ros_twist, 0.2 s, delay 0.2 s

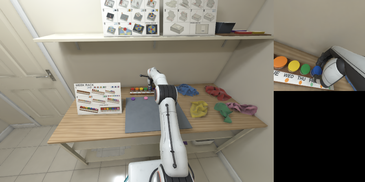R 901 -87 85, 1 0 -100, 95 -33 1, 37, tips 21 36 177, 33 94 178, 9 94 178, -14 60 80, -31 60 72. Base. Camera 28 149 736, 77 -7 -63, -9 -100 0

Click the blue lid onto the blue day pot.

twist: {linear: {x: 0.003, y: 0.002, z: -0.023}, angular: {x: 0.00, y: 0.00, z: 0.00}}
gripper: {position: 0.022}
thumb: {thumb_x: 0.000, thumb_y: 0.000, thumb_z: 0.000}
index: {index_x: 0.000, index_y: 0.000, index_z: 0.000}
middle: {middle_x: 0.000, middle_y: 0.000, middle_z: 0.000}
ring: {ring_x: 0.000, ring_y: 0.000, ring_z: 0.000}
little: {little_x: 0.000, little_y: 0.000, little_z: 0.000}
cmd_vel: {linear: {x: 0.000, y: 0.000}, angular: {z: 0.00}}
